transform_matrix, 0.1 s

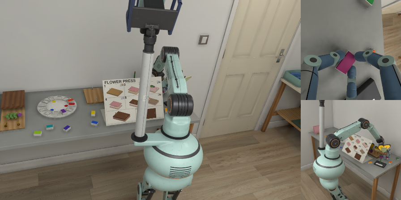R 666 -98 41, 28 -41 -87, -48 -84 24, 25, tips 0 -22 147, 15 8 144, -19 13 146. Base. Camera -1130 420 1113, 82 -19 -54, -15 -98 12
matrix: 0.831 -0.478 0.284 0.666 -0.345 -0.843 -0.412 -0.098 0.437 0.245 -0.866 0.041; gripper: 0.025; thumb: 0.000 -0.022 0.147; index: 0.015 0.008 0.144; middle: -0.019 0.013 0.146
base: 0.000 0.000 0.000

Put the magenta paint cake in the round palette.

matrix: 0.832 -0.477 0.282 0.665 -0.344 -0.844 -0.412 -0.098 0.435 0.246 -0.866 0.078; gripper: 0.010; thumb: 0.000 -0.016 0.145; index: 0.014 0.007 0.145; middle: -0.013 0.007 0.144
